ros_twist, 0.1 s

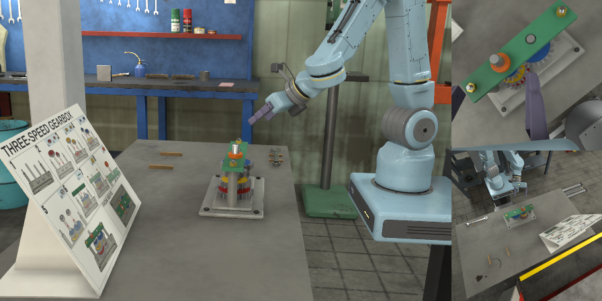R 449 91 235, 63 -39 -67, -53 -85 -1, 72. Base. Camera 494 1226 448, 6 -96 -26, -100 -6 2

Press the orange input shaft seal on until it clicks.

twist: {linear: {x: 0.000, y: 0.000, z: 0.000}, angular: {x: 0.00, y: 0.00, z: 0.00}}
gripper: {position: 0.072}
cmd_vel: {linear: {x: 0.000, y: 0.000}, angular: {z: 0.00}}
